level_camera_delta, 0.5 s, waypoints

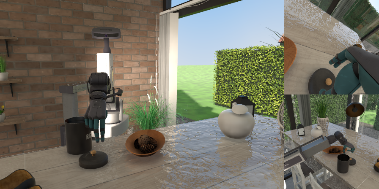R -156 277 748, 2 100 -1, 5 -1 -100, 65, tips 15 8 122, 24 88 123, 6 89 123, -9 31 78, -18 32 70. Camera 1494, 0 16 99, 100 0 0

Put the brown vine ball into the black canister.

R661495591474514493501t500499500i500500500m500499500r500500499l500500500
